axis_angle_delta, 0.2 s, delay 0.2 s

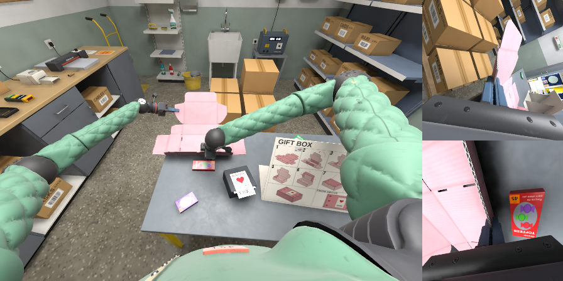R 614 -107 49, 40 12 -91, -91 21 -37, 3. L 938 16 119, 13 -91 -39, -65 -38 66, 2. Base. Head -13 47. Camera 143 -19 674, 66 -16 -74, -23 -97 0

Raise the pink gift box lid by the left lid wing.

right position: 0.3 0.1 -0.1; rotation: -0.32 -0.78 -0.53 0.8; gripper: 0.0
left position: -3.4 0.8 2.3; rotation: -0.34 -0.93 -0.17 14.9; gripper: 0.0
base: 0.0 0.0 0.0
